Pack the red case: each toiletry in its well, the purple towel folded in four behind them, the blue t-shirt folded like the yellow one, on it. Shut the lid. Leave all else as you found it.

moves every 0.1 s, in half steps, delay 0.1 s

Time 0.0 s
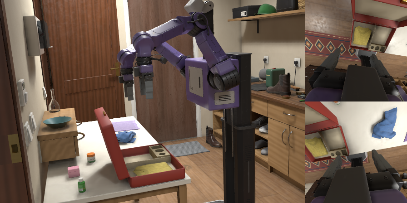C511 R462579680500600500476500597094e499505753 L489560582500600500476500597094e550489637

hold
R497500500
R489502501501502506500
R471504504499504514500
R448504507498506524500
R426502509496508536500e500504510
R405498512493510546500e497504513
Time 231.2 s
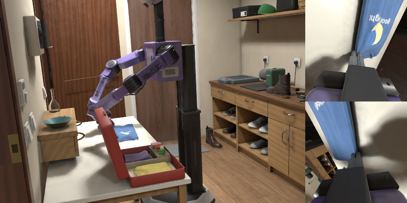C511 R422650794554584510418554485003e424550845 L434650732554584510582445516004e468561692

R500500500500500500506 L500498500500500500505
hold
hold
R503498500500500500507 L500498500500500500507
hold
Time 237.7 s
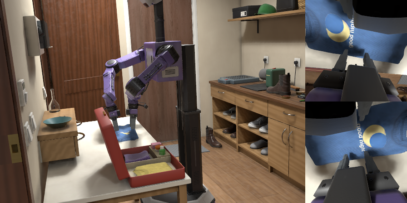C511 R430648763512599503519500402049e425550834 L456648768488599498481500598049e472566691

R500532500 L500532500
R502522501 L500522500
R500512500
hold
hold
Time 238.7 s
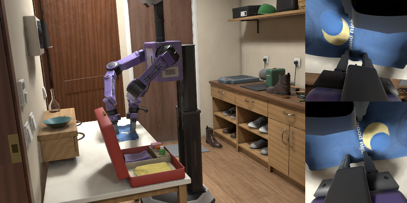C511 R430652763512599502519500402043e426553833 L456652769488599498482500598044e472568692

R500502500500500500494 L500502500500500500492
hold
hold
hold
R500502503500500500495 L500502500500500500495
hold
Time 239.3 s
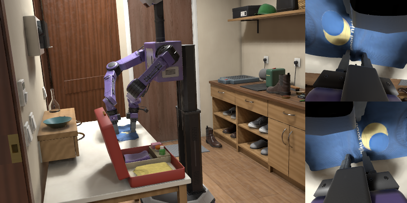C511 R430652763512599502519500402032e426552833 L456652769488599498482500598032e472568692

hold
R500502500
R500502500500500500493 L501502498500500500493
hold
hold
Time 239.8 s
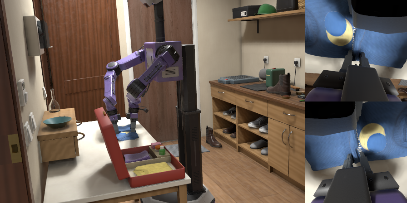C511 R430652763512599502519500402025e426552833 L456652769487599498482500598025e472568692

L500502500500498500503
R500502500501500498495 L500502500500498500495
hold
hold
hold
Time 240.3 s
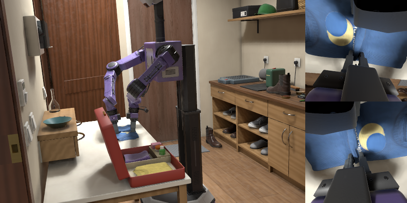C511 R430652763512599503519500402021e426552833 L456652769487599498481500598020e472568692

R500502500500500500494 L500502500500500500494
hold
R500502500500500500494 L500502500500500500495
hold
R499504502500500500496 L500502500501500498495
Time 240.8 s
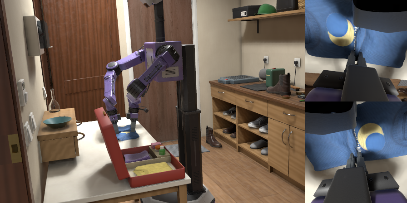C511 R430652763512599503519500402011e426552833 L456652769487599498481500598011e472568692

hold
hold
hold
R499502502500502500497 L501502498498500499497
hold
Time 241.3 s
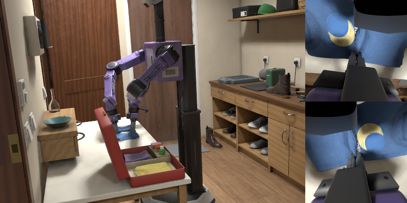C511 R430652763512599502519500402007e426552833 L456652769488599498481499598006e472568692

R500502500500500500497
R500504500500500500500 L500502500500500500500
hold
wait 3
R500492500 L500492500
R500478500 L501478498
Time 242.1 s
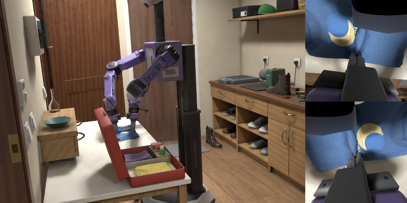C511 R430652763512599502519500402007e426552833 L456652769488599498481500598006e472568692

R500460500 L500460500
R500448500e487472515 L500448500e495480488
R502440501 L500442500e495478488
R500440503 L500440500e493478489
R500434500 L500436500e490474490
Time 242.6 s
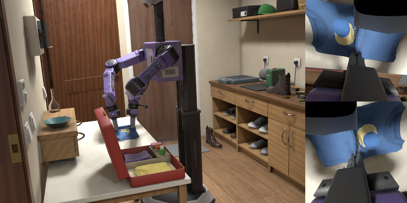C511 R430643764512599502519500402006e423546836 L456643769488599498481499598006e471564689

R500432500 L500432500e488470490
R498426499 L498426499e485464490
R500424500 L500424500e484462492
R500422500 L500422500e484460492
R502424501 L502424501e484460494
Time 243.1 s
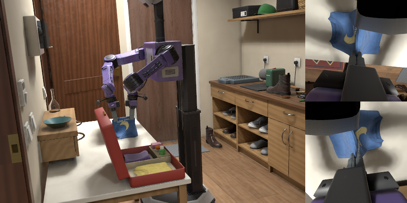C511 R430627763512599502519500402006e421536839 L456627768488599498481499598006e468556687

R500428500 L500428500e485462496
R500432500 L500434500e485462496
R500442500 L500442500e487466497
R500450500 L500450500e490470497
R500462500 L500462500
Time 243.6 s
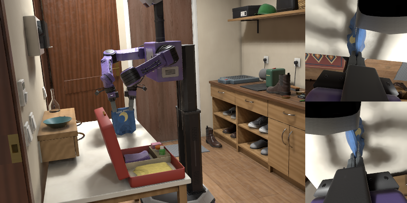C511 R430613764512599502519500402006e420528841 L456613768488599498481499598006e465549686

R500474500 L500474500
L502486501
R500494500
hold
hold
